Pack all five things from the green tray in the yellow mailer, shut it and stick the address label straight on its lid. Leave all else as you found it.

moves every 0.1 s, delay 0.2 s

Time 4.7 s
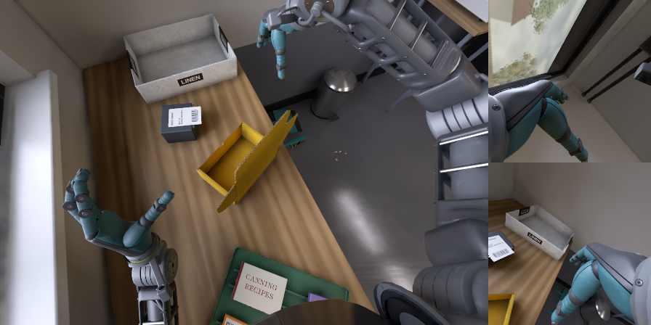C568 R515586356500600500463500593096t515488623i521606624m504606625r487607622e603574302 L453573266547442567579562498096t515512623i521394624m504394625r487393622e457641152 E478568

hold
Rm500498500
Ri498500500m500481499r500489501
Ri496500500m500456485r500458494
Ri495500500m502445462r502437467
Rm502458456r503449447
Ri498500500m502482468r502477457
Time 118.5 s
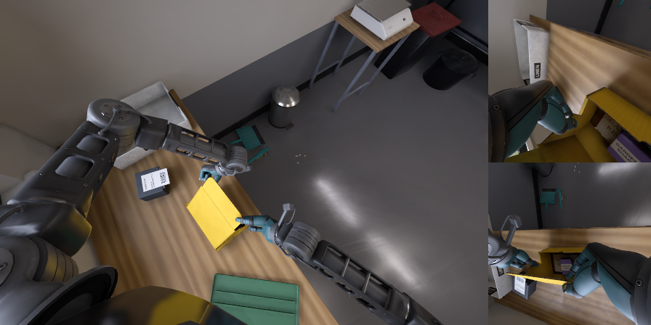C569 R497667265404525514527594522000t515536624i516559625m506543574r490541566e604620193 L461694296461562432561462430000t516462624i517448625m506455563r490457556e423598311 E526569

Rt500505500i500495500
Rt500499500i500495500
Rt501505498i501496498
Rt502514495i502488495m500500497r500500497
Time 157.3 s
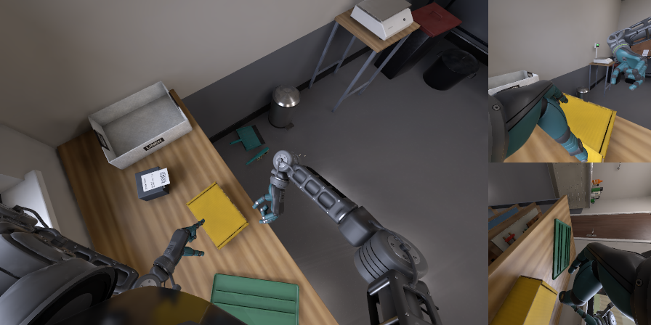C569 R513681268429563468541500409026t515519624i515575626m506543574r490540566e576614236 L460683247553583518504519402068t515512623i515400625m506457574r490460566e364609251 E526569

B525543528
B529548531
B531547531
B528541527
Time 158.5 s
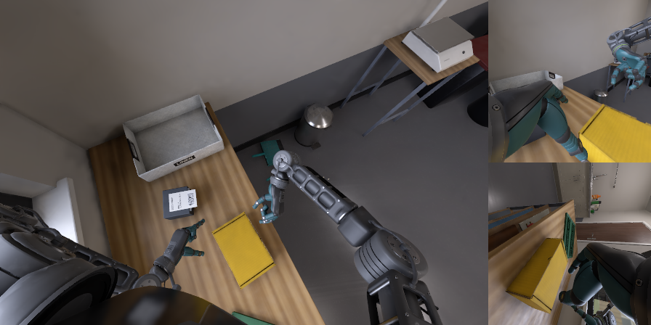C569 R512683269429563469540500408026t515519624i515575626m506543574r490540566e575616236 L459685248553583518503519402068t515512623i515400625m506457574r490460566e363611253 E526569

R498500502503499501500t500505500i500494500 L505497495503501500500t500496501i500503500
R494500504507499502500 L511495489506501499500i500503500
R490501506513498504500t500505500 L519491479510500499500t500493501
R485502508518497506500t500506499i500493498 L526488472512498500500t500494500
R479502510523496507500t500501500i500499500 L533487465510493501500t500495500i500496498
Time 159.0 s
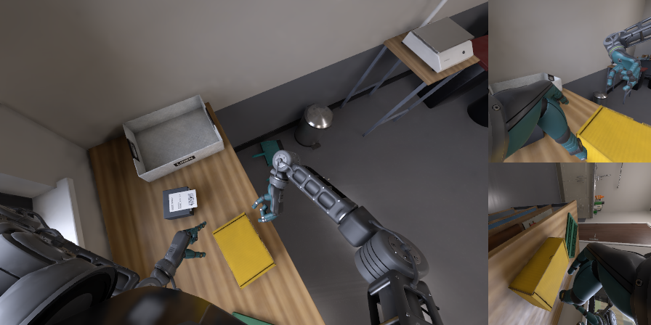C569 R510683270428563472541507409019t515523624i515571626m506543574r490540566e577615236 L462684246554581522502525403061t515508624i515406627m506457574r490460566e366616248 E526569

R473504511526495508500 L535489462506488503500t500496500i500495498
R469505510528495508500 L533495465498484504500t500495500i500491498e540533448
R466507508528495508500 L526501471491481503500t500495500e539524452
R463508508528495508500 L515508480485480501500t500495500
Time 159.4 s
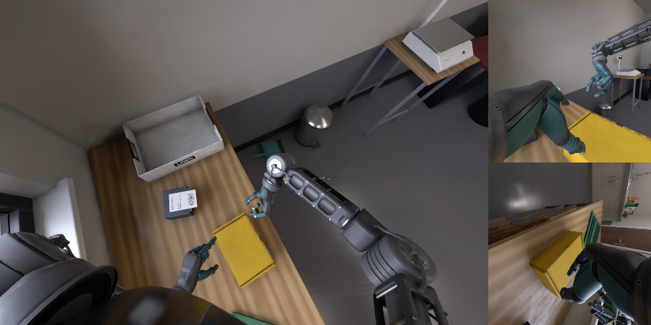C569 R500684275422562489544541420017t515525624i516569626m506543574r490540566e579616233 L475679231548579538513536408055t515501624i515406627m506457574r490460566e380631227 E526569

R461511507528495508500 L505514486482481498500t500495500
R459513508529496508500 L496516493483484494500t500495500
R459514507529496507500 L492514497486486492500t500495500
R458515507529496506500 L490510499490490492500t500495500
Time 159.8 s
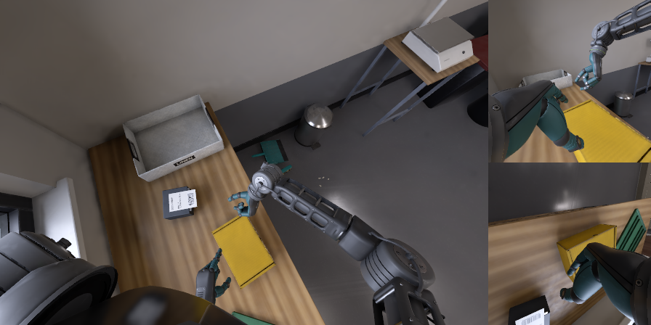C569 R484688280416553507543574448017t515524624i516569626m506543574r490540566e578620230 L480683223538587532539516409052t515495624i515399625m506457574r490460566e388634215 E526569

R459516508528497506500 L491506501494494494500t500496500
R463516507525497505500 L494503501t500496500
R470515506521497504500 L499501501499499499500t500496500
R479511505516498502500
